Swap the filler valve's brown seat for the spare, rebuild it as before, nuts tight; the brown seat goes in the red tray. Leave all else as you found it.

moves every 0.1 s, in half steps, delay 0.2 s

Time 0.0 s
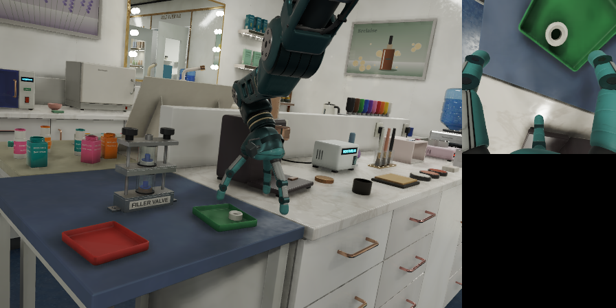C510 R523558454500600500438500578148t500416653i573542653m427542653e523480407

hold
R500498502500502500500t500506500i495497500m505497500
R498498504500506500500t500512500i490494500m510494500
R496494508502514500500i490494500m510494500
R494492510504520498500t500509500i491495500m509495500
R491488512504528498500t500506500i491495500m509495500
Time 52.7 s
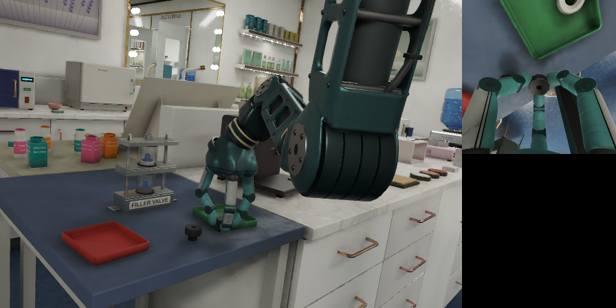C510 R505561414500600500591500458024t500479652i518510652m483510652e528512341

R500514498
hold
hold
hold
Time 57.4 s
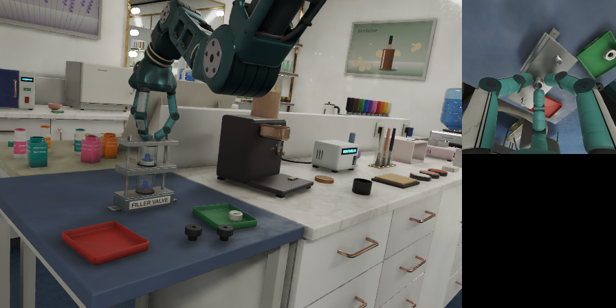C510 R460528450500600501575500434023t500480652i517510652m483510651e503490382

Rt500504501i497498501m503498501
Rt500505500i496498500
Rt500506500i495497500m504498500
Rt500506500i495497500m505497500
Rt500501500
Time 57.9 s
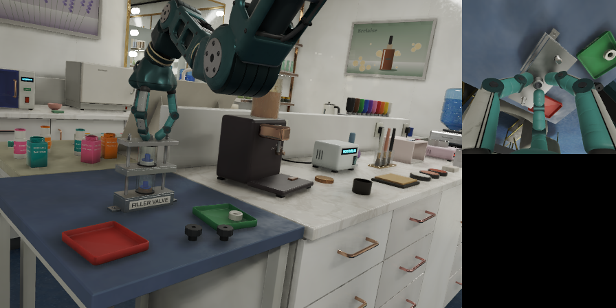C510 R460528450500600501575500434018t500483653i515509653m484509653e502490382

Ri500500499m505497500
Rt500509495i489494494m510494494
Rt500519490i480488486m519489487
Rt500525486i472483479m525485480
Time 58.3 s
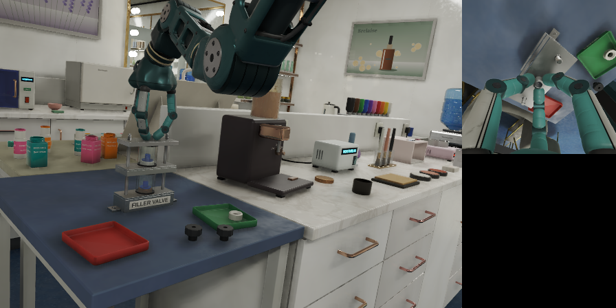C510 R460528450500600501575500434013t500484653i513508653m488507653e502490382

Rt500523487i473484480
R502500500
R502494500
R500482500m524486482
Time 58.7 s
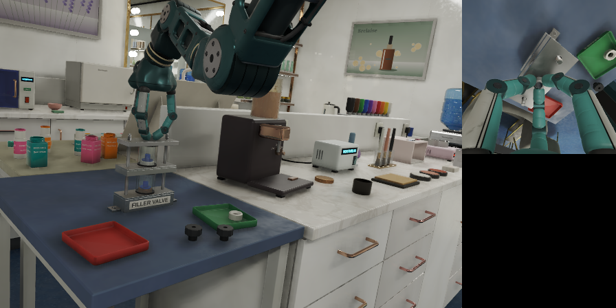C510 R460528450500600501575501434010t500486652i512507652m489506652e502490382

R500466500
R500448500
R502442500
R506458500
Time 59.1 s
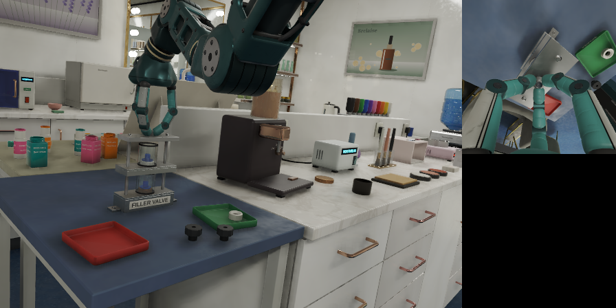C510 R460524450500600500575500434010t500486652i512507652m489506652e502489383

R512474503500502500500
R518486507500504500500
R527490511500506500500
R553490519498512500500
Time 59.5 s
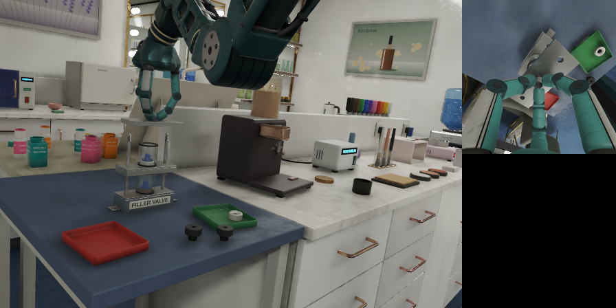C510 R461517450500600500575500434010t500486652i512507652m489506652e502487385

R579488528500516500500
R598494539500522500500i474483481
R606510543500524500500i474483481
R600534541500524500500i474483481
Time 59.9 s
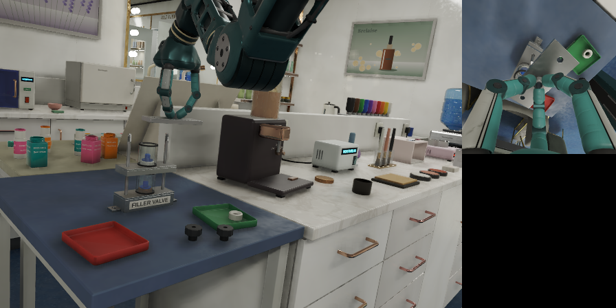C510 R474515455500600500568500427010t500486652i512507652m489506652e506487387

R586558534500520500500i474483480
R561580525500514498500i474483480
R537592516502510498500i474483480
R518596507502506500500i474483480
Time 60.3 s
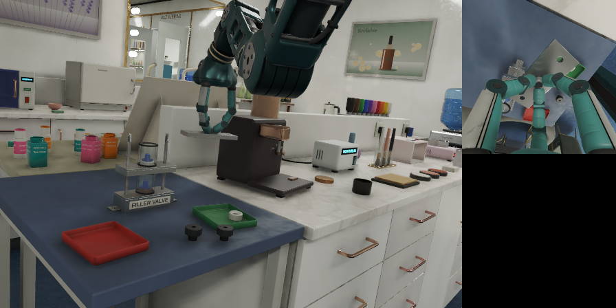C510 R495527464500600499555499416010t500486652i512507652m489506652e517489388

R506594502i474483480
R500592500i474483480
R500588500i474483480
R500578498i474483480
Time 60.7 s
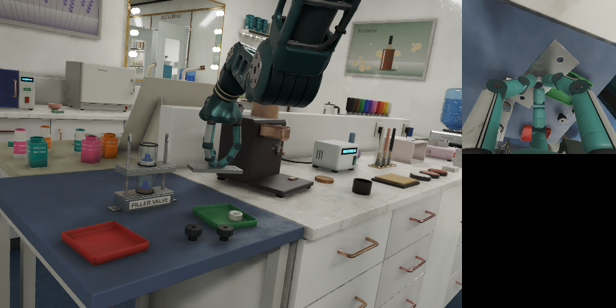C510 R497545465500600500553500415010t500486652i512507652m489506652e519492386

R500566498i474483480
R498544500i474483480
R500526500i474483480
R500508500i474483480
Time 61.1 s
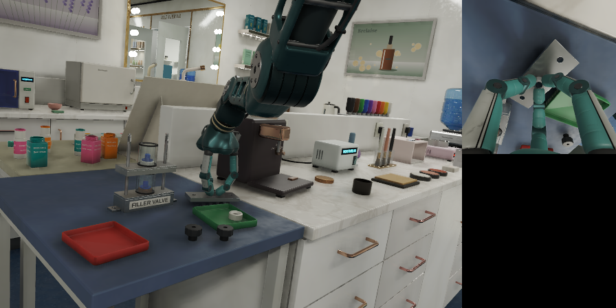C510 R497562465500600500553500415010t500486652i512507652m489506652e519491387

R500502498i475483481
Ri475482480
Rt501522488i475482480
R500504498t500517491i480486486m519489487
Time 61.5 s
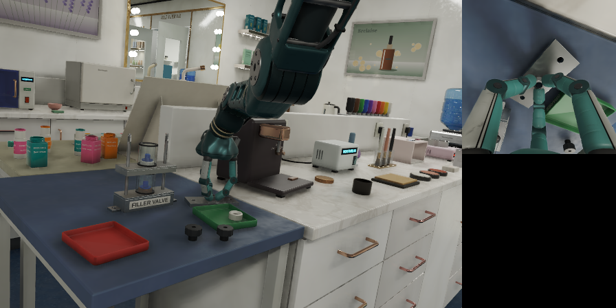C510 R497563465500600501553501415010t500487652i512507652m489507652e519491387

R500506498t500506497i493495496m507496496
R500508498t500499500i501500500m499500500
R500510498t500499500
Rt500498500i502501500m499501500
Rt500497500i502501500m498501500
Rt500494500i506503500m495503500
Rt500486501i512507501m488507501
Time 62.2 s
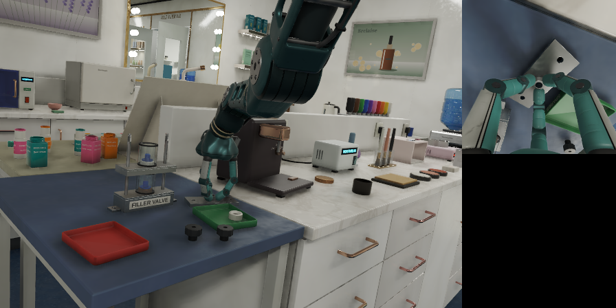C510 R497563466500600501553501415014t500485652i513508652m487507652e519491387

R500506496t500478501i519511501m481511501
R500492496t500471500i525515500m474515500
R500478498t500471499i528516499m471517499
R496472500t500483500i521512499
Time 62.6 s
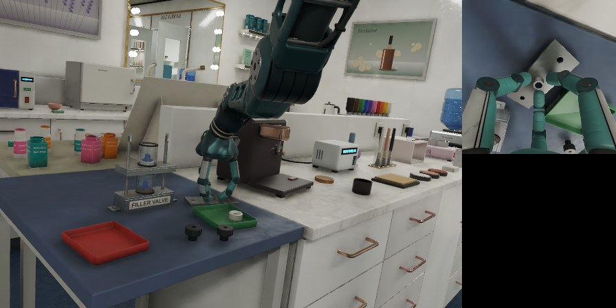C510 R497563466500600501553501415033t500474652i521512651m479512651e519491387

R492476496t500489500i513507500m487507500
R484478491500498500500t500493501i506504501m494504501
R477470489500496500500t500495501
R461452482500494500500m499500501
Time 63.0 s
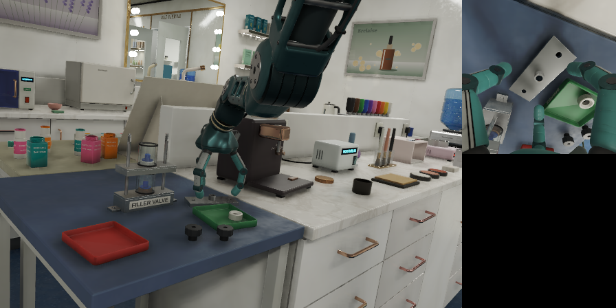C510 R496559465500600500553500415093t500446652i548528651m452528651e519492385

R447434475500492500500
R433422469500490500500
R428420465498488500500
R422424460498486500500
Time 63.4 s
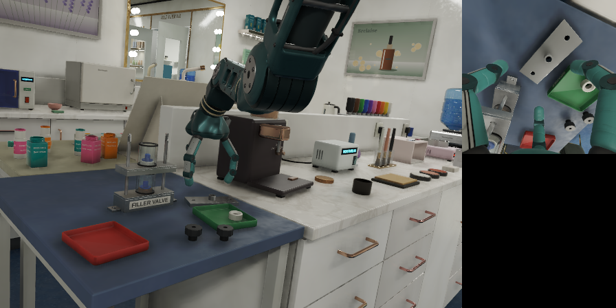C510 R489549462500600501556501417101t500441653i551529652m449529652e516494382

R418432458498486500500
R426446460498486500500
R439462469500488500500
R461476478500492500500
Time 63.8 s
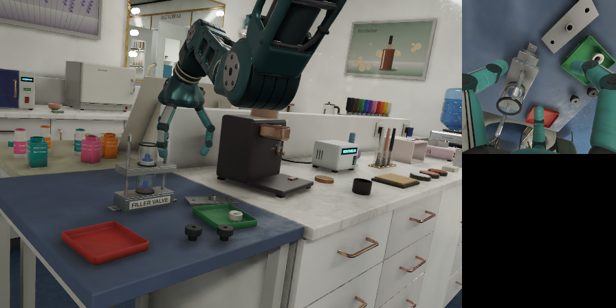C510 R471532452500600500565500424100t500441653i551529652m449529652e507493380

R479488487
R488494493498498500500
R490496496
R494498498500498500500
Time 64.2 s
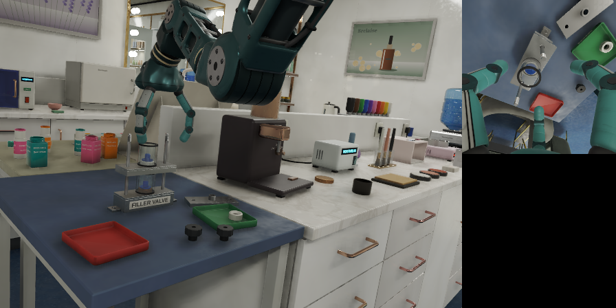C510 R463527448500600500568500427100t500441653i551529652m449529652e504492380

hold
hold
R500522498
R500544498
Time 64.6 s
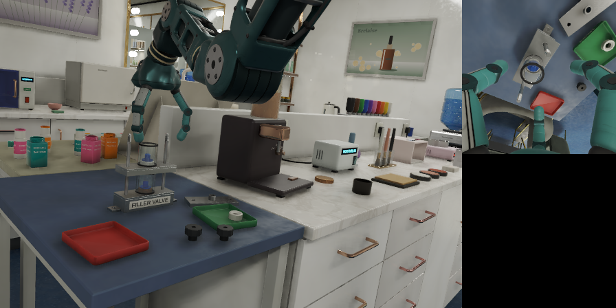C510 R462527448500600500569500428100t500441653i551529652m449529652e503492380

R500556498
R500554500
R500552500
R500548500
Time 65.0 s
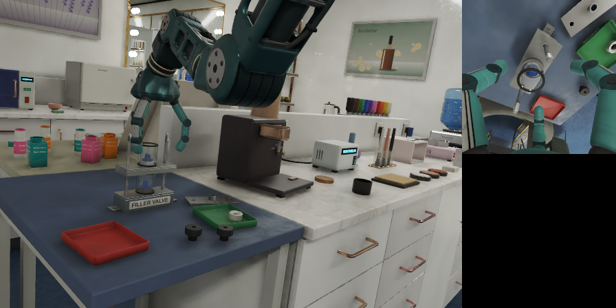C510 R462536447500600500569500428100t500441653i551529652m449529652e504494378

R500538500
R500526500
R500514500
hold
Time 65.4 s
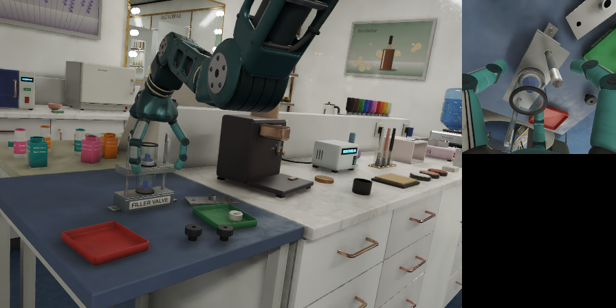C510 R462545447500600500569500428100t500441653i551529652m449529652e505495377

hold
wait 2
Rt500503499i497498500m503498500
Rt500509499i492495500m508496500
Rt500512500i489494500m511494500
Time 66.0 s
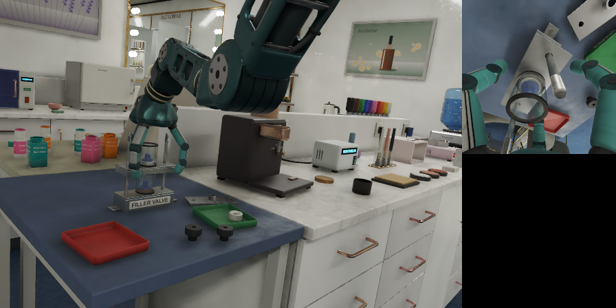C510 R462546447500600500569500428100t500441653i551529652m450529652e505495377

Rt500511500i489494500m511494500
Rt500511500i489494500m510494500
Rt500511500i490494500m510494500
Rt500502500i497498500m503498500
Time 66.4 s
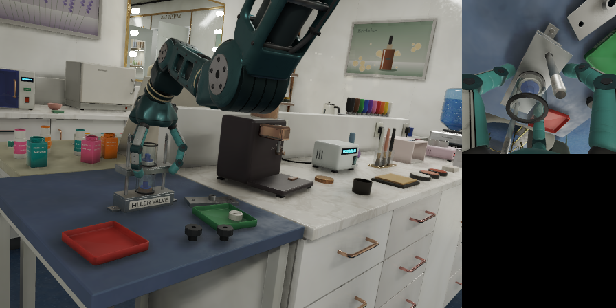C510 R462546447500600500569500428073t500455652i538522652m462522652e505495377

Rt500512497i486492496m514492496
Rt500524492i472484488m528484488
Rt500532488i465480482m535480482
Rt500533488i470482485m530483485
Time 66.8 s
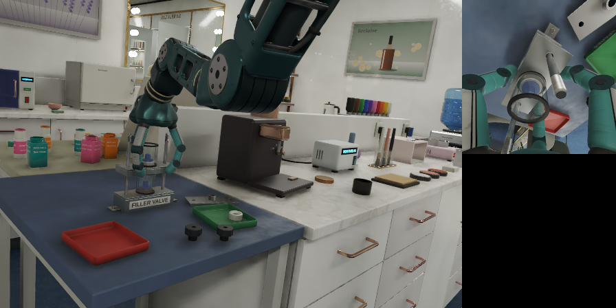C510 R462546447500600500569500428063t500457652i533519652m467519652e505495377

Rt500540485i472483485m528483485
Rt500538486i474483486m526483486
Ri474483486m526483486
Ri474482486m525482486
Ri475482486m525482486
R498494500i475481486m524481486
R500486500i476480486m524481486
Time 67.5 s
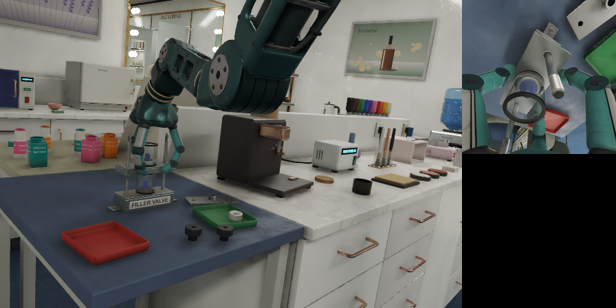C510 R462546447500600500569500428054t500455652i526515650m474515650e505495376

R500472500t500538487i470483483m530483483
R500458500
R500444500
R500432500
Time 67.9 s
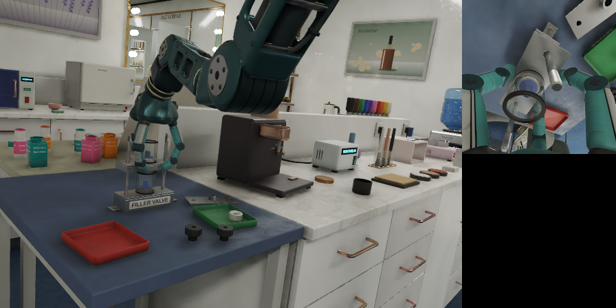C510 R462542447501600499569499428053t500454652i525515650m475515650e505495377

R498418502i473485484m528484484
R498416502
R498416502
R500424502
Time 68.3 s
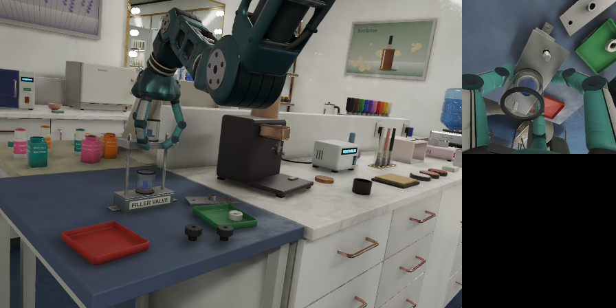C510 R463528447500600499569499427051t500453653i524514650m476514650e504493379

R502448498
R504474492500498500500
R506490490500496500500i475485485m526484484
R509492488i475485485m526483484
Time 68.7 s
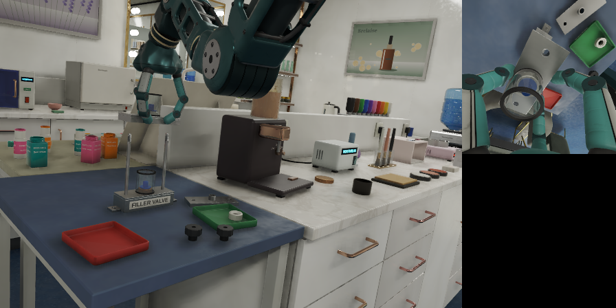C510 R463518447500600500569500428051t500453653i523513650m476514650e502490382

R513492485502496502500i476484485m526483484
R515494477502492502500t500540486i476484485m526483484
R526500461500488500500i476484485m525483484
R533510447500484500500i476484485m525483484
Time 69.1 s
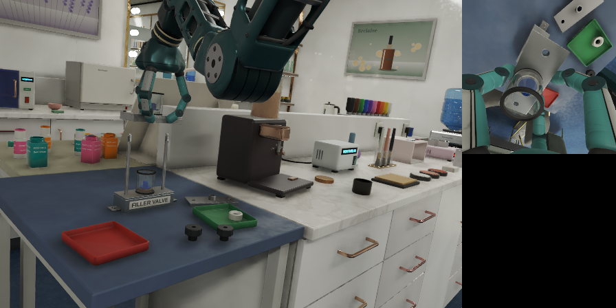C510 R465518444500600500572500431051t500453653i523513650m476514650e504492380

R537528440500482500500i476484485m525482484
R535544442500482500500i476484485m525482484
R529560445500484500500i476484485m525482484
R522568451500486502500i476483485m525482484
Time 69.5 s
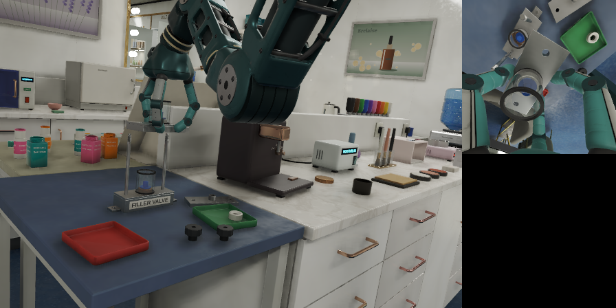C510 R471522434500600500579500439051t500453653i523513650m476514650e509498374

R518576461500488502500i476483486m525482485
R513582471500490500500i476483486m525482485
R509584482500494500500i477483486m525481485
R504584490i477483485m524481485
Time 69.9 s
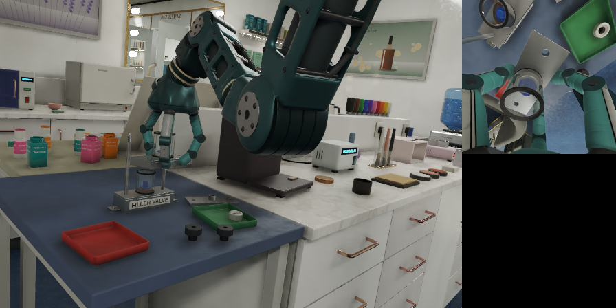C510 R476541424500600500585500447051t500453653i523513650m476514650e517507359

R502578496i477483485m524481485
R502570498t500539486i477483485m524481484
R502552500i477483485m523481485
R502534500i478483486m523481485
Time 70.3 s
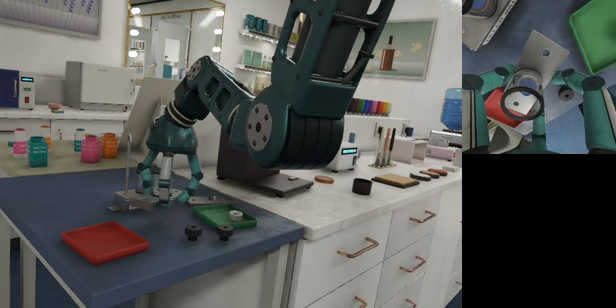C510 R476558423500600500586499448051t500453653i523513650m476514650e519509354

R500522500i478483486m523481485
R500516498i478483486m523480485
R500506498i478483486m523480485
R500500498i478482486m523480485
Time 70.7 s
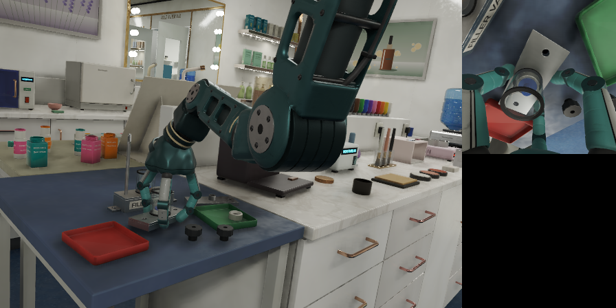C510 R476565423500600500586500448051t500453653i523513650m476514650e519509354

Rt500540486i478482486m523480484
Ri478482486m523480484
R500502498t500531491i483487490m519486489
Rt500511498i494495497m506494497
R500504498t500499500i501500500m499500500
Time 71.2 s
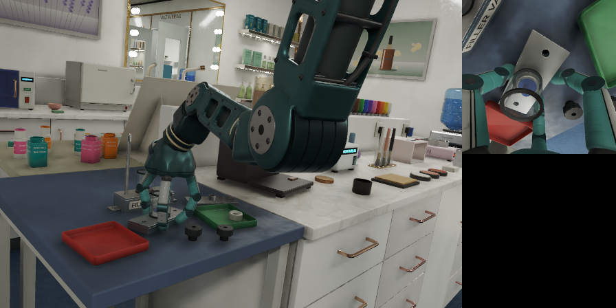C510 R476565423500600501586500448051t500453653i523513650m476514650e519509353

Rt500499500i501501500m499501500
R500502500t500499500i501501500m499501500
Rt500499500i502501500m498501500
Rt500495500i507504501m493504501
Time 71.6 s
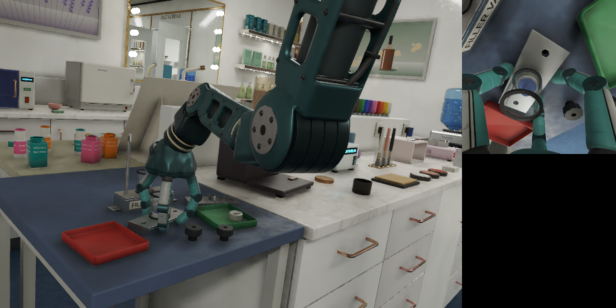C510 R477565423499600501586501448055t500450653i524514650m475515650e519509353

R496502502t500488500i521512502m480512501
R494500504t500483500i527516502m474515501
R494488504t500487499i520512501m477513500
R498472502t500498500i515509500m483510500
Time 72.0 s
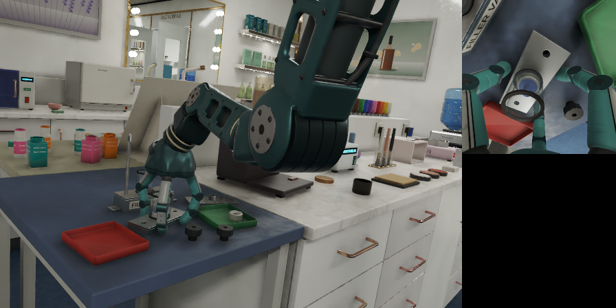C510 R476565423499600500586501448076t500443653i535520651m465520651e519509354

R500452502t500505500i504502500m497501500
R500438500t500507500i499499500m504498501
R500430500t500506500i496498501
R500426500t500505500i497498500
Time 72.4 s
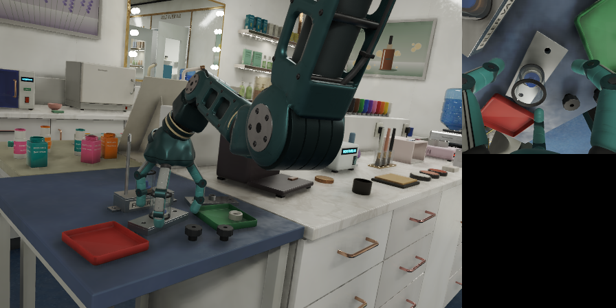C510 R476558423500600500586500448107t500438652i552530652m446531652e519509354

R500428510500502500500
R497434522500508500500
R492450542498516500500
R487468557498522498500
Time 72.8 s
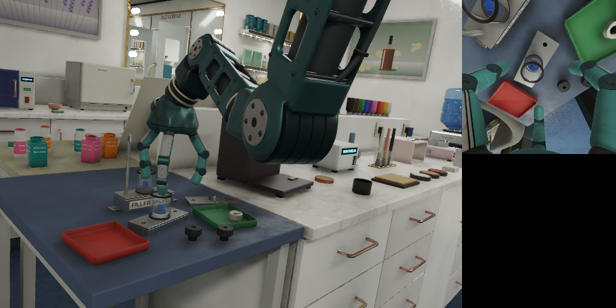C510 R475542425499600501584501446096t500444652i549528652m451528652e516507359

R473484571500524500500
R458496576500524500500
R449508570500518500500
R445514557502512500500
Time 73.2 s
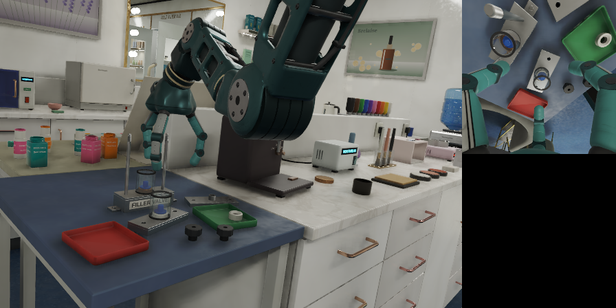C510 R471537437500600500576500435096t500444652i549528652m451528652e512502368

R458512538502508500500
R475508523
R485506513502502500500
R490506510
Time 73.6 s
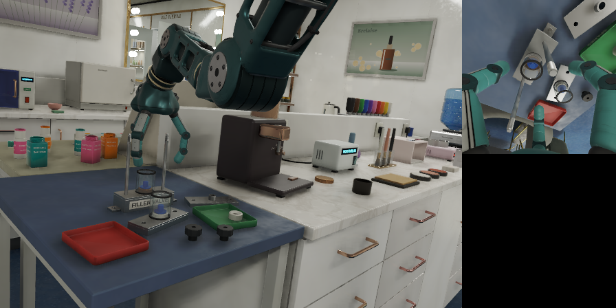C510 R462540448500600499570499428096t500444652i549528652m451528652e505494378

R492502506
hold
hold
hold
